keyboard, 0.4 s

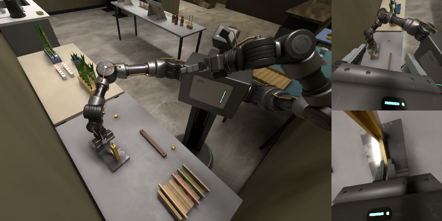R -289 885 463, 25 94 -23, -68 0 -74, 7. L 120 314 490, -70 57 44, 68 33 65, 110. Base. Camera 944, 4 74 67, 100 -6 0

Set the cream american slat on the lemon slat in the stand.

R> r5 w1 z17
